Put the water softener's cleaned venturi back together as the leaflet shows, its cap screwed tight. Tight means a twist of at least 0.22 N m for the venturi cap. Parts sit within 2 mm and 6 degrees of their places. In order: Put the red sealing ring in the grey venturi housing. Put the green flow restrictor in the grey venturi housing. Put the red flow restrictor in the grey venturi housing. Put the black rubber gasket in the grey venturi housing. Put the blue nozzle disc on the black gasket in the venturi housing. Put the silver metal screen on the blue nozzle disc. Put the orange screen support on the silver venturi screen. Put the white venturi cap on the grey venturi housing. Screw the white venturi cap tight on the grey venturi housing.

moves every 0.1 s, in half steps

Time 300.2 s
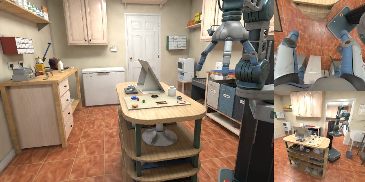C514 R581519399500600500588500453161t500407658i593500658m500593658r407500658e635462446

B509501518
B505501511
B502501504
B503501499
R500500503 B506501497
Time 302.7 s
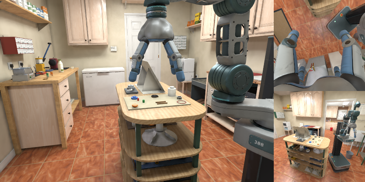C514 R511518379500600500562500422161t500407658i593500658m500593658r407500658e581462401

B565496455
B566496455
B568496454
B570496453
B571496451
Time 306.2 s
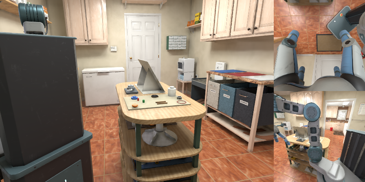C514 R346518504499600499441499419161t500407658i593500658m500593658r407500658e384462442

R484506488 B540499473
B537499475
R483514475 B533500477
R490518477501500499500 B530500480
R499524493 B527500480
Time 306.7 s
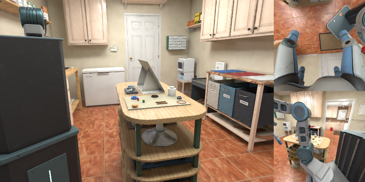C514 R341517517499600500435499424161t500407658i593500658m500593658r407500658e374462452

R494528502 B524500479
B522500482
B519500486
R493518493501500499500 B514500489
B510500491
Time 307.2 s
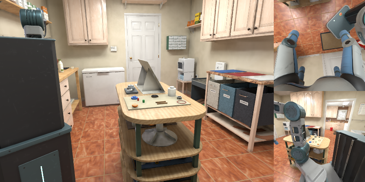C514 R339518526499600499431498428161t500407658i593500658m500593658r407500658e369462459

R497520497 B508500492
B505500494
hold
hold
hold
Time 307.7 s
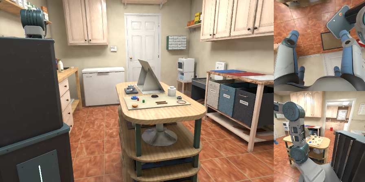C514 R339518528499600499430498429161t500407658i593500658m500593658r407500658e368462461

hold
R495518497
B501500498
B502500494
B504500489
B506500483
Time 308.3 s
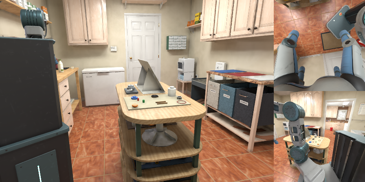C514 R341518529499600499428498430161t500407658i593500658m500593658r407500658e368462461

B507500478
R496520498 B509500473
B511500469
B512500464
B514499459
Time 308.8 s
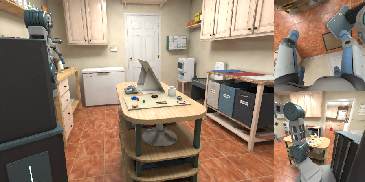C514 R350518535498600499421498438161t500407658i593500658m500593658r407500658e370462465

R496518498 B516499454
R497518500 B517499451
B518499448
B520499443
B521499438
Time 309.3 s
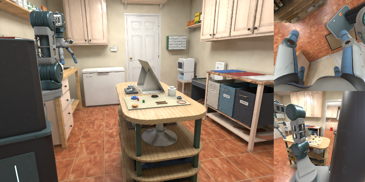C514 R370518544498600499411498455161t500407658i593500658m500593658r407500658e375462471

B522498435
B524498431
B525498430
B525498428
B526498425
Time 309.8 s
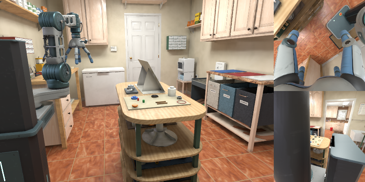C514 R398518550498600500402498480161t500407658i593500658m500593658r407500658e383462478

R496518498 B527498421
B528498420
B529498418
B529497417
B529497415
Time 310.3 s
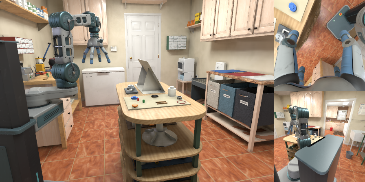C514 R431518546498600500401498512161t500407658i593500658m500593658r407500658e395462483

B529497416
B529497417
B529497417
B529497417
B529497417
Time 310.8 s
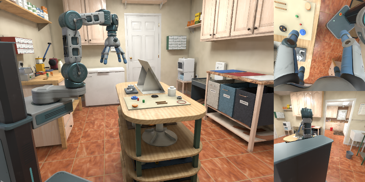C514 R462518532498600501410498543161t500407658i593500658m500593658r407500658e408462483

B528497418
B528497420
B527497421
B526498423
B526498425
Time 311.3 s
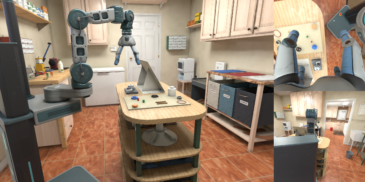C514 R485518512499600501426498567161t500407658i593500658m500593658r407500658e420462480

B526498427
B524498429
B523498433
R496516504 B522498436
B521498440
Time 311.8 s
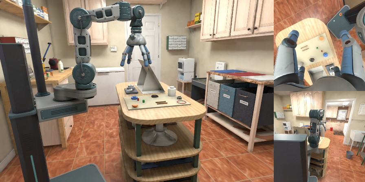C514 R500518487500600501449499586161t500407658i593500658m500593658r407500658e430462474

B519498445
R505512472 B518498448
R493498468501502499500 B516498452
R509498489 B515498455
R512498508 B514498461
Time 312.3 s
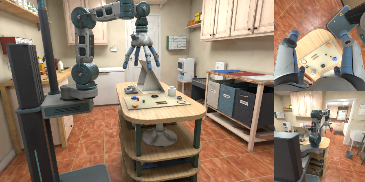C514 R508520465500600501467499595161t500407658i593500658m500593658r407500658e437462467

R497488500499500499500 B513499467
R495488497 B510499471
B508499474
B507499478
R499498501 B506499483
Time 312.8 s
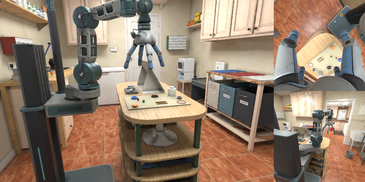C514 R509518454500600500478500598161t500407658i593500658m500593658r407500658e440462464

B504499489
B501499493
hold
hold
hold
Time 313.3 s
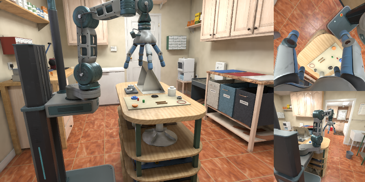C514 R510518452500600500480500598161t500407658i593500658m500593658r407500658e440462464

hold
R500500500
hold
hold
hold
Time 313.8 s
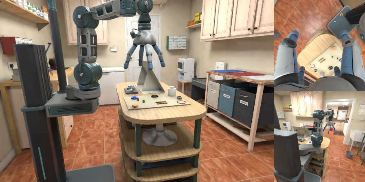C514 R510518451500600500480500598161t500407658i593500658m500593658r407500658e440462464

R504502502 B500500500
R522512513503506500500
R552528534503516500500e540504494
R580546557503524500500e563510492
R592562573501530501500e576516502
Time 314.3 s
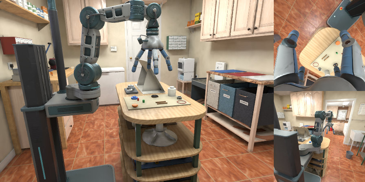C514 R521526460500600502493498600161t500407658i593500658m500593658r407500658e448463463

R588572585500532500500e580522515
R572568581496528498500e567524524
R547552560496520498500e544518522
R524526533497510497500e520510514
R508508512500504497500
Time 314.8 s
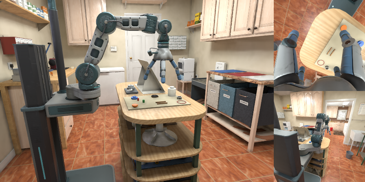C514 R535539475499600500511500599161t500407658i593500658m500593658r407500658e464468467

hold
hold
hold
R519516518500506500500t500506500i494500500m500494500r506500500
R540532536500512500500t500512500i488500500m500488500r512500500
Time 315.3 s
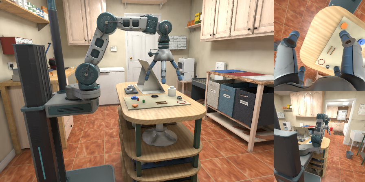C514 R537540477500600500514500599160t500411658i590500658m500590658r410500658e465469468

R565550558500520500500t500511500i489500500m500489500r511500500
R577558568500524500500t500511499i489500499m500489499r511500499
R583564576499526499500t500511500i489500500m500489500r511500500
R586566579499526499500t500512500i489500500m500489500r511500500
R585566577499528499500t500512500i488500500m500488500r512500500
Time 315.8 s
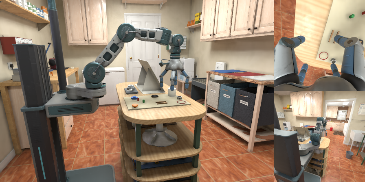C514 R558556495499600500536501593123t500430658i572500658m500572658r428500658e486479480

R585564574500528497500t500511500i489500500m500489500r511500500
R577562568500526497500t500512500i489500500m500489500r511500500
R565560558500522497500t500512500i489500500m500489500r511500500
R542556538500514497500t500512500i489500500m500489500r511500500
R522550518t500505500i488500500m500488500r512500500
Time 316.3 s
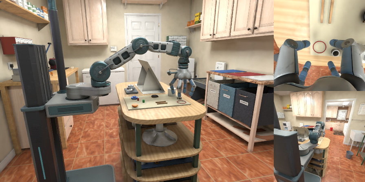C514 R573572510499600500552501585087t500449658i555500658m500555658r445500658e503495494

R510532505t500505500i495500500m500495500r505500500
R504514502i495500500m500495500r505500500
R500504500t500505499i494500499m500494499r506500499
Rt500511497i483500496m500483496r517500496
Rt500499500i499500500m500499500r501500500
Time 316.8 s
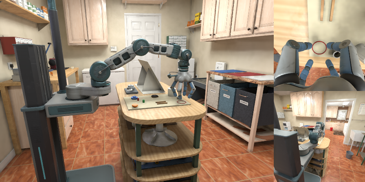C514 R574575510500600500552500585064t500458656i541500656m500541656r459500656e504497495

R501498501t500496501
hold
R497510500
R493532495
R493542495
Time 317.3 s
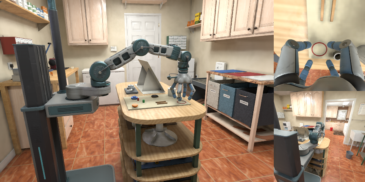C514 R573579510500600500552500585076t500453657i547500658m500547658r453500658e504498495

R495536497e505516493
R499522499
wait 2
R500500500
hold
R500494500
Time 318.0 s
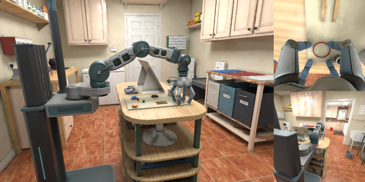C514 R573583509500600500552500585076t500453657i548500658m500547658r453500658e505500494

R500466500
R499436501500504500500
R491426505500518500500
R483444507500530500500
R484488506500524500500
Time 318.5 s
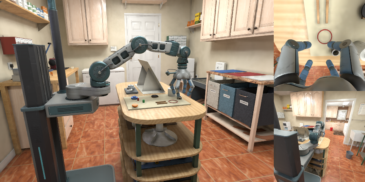C514 R571570510501600500562500579076t500453657i548500658m500547658r453500658e501493494

R490526504500512503500
R499532501500504503500
R501518501500502500500
hold
hold
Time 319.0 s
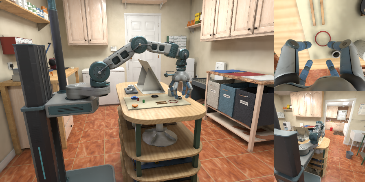C514 R570574511500600500566500575076t500453657i548500658m500547658r453500658e502494494

hold
R461500510
R427500520
R437496516
R474498507
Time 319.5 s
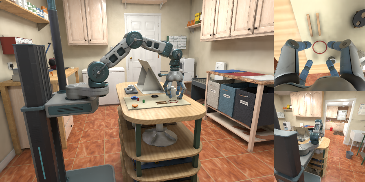C514 R561574513501600500566500575076t500453657i548500658m500547658r453500658e494487493

hold
hold
hold
hold
hold
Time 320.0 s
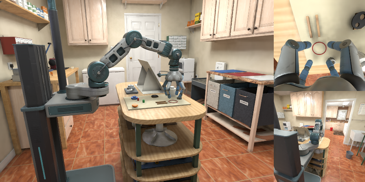C514 R560574514500600500566500575076t500453657i548500658m500547658r453500658e494487493

R500524500
R500544500
R500546500
R500530500
R499514499
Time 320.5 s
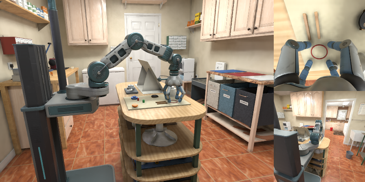C514 R560582514500600500566500575076t500453657i548500658m500547658r453500658e496489493

R500506500
hold
R500500500
hold
Rt500512500i488500500m500488500r512500500
hold
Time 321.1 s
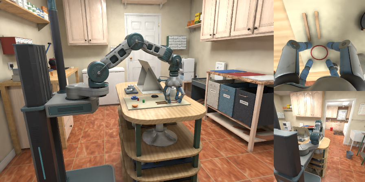C514 R560583514500600500566500575064t500459658i542500658m500542658r458500658e496489493

Rt500512500i487500500m500487500r513500500
Rt500501499i497500499m500497499r503500499
R500500500t500504499i493500498m500493498r507500498
Rt500505498i493500497m500492497r508500497
Rt500505499
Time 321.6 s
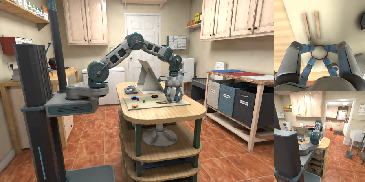C514 R560583514500600500566500575044t500468656i531500656m500531656r469500656e496489493

Rt500504499i494500498m500493498r507500498
Rt500504499i494500498m500494498r506500498
Rt500504499i493500498m500493498r507500498
Ri492500498m500492498r508500498
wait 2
R500494500r508500497
R500484500
R500468500
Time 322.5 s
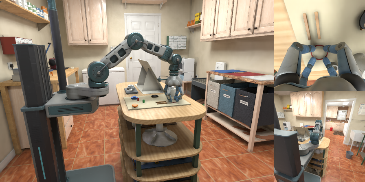C514 R560581514500600500566500575041t500470656i530500656m500530656r470500656e496489493

R500456500
R500454500e493492495
R500462500
R500478500
hold
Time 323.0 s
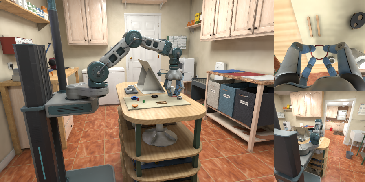C514 R560572514500600500566500575041t500470656i530500656m500530656r470500656e494486492

hold
hold
hold
R500470500
R493444501
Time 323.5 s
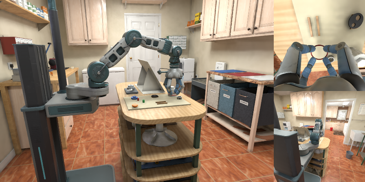C514 R560568514500600500566500575041t500470656i530500656m500530656r470500656e493486492

R461438513
R426452525500498500500
R397472535
R383490537499496501500
R379500538500496503500
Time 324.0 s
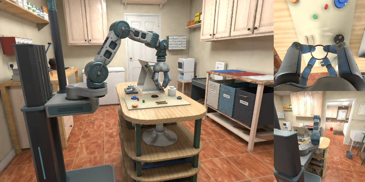C514 R537560521501600500565500576041t500470656i530500656m500530656r470500656e477474491

R379502541
R379502541500498503500
R379502541500496503500
R378502544
R382500548501498501500
